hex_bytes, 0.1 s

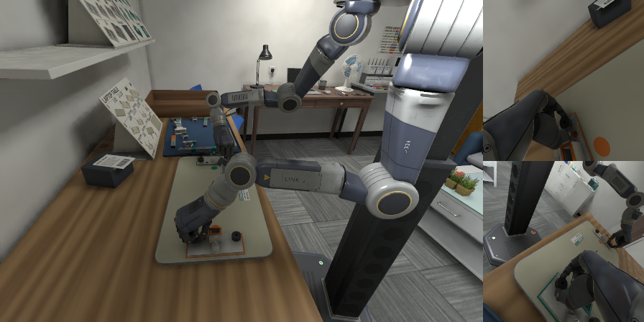R -35 465 811, 0 100 1, 41 0 -91, 9, tips 14 29 124, 15 63 125, 7 43 66, -10 40 59, -21 40 54. L -98 465 392, 1 100 1, 98 -1 19, 10, tips 16 -29 124, 15 -64 125, 6 -44 66, -10 -40 59, -21 -40 53. Base. Camera 1298, 3 51 86, 100 -5 0

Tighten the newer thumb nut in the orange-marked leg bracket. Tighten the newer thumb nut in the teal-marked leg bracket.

8008008007F88039F1FFF8008008008008008008018017E78008008007FC80B7EF7FB7F47F580D7FE9DCFFF8017E57F480181C7F4800800800800800800800800800800800800
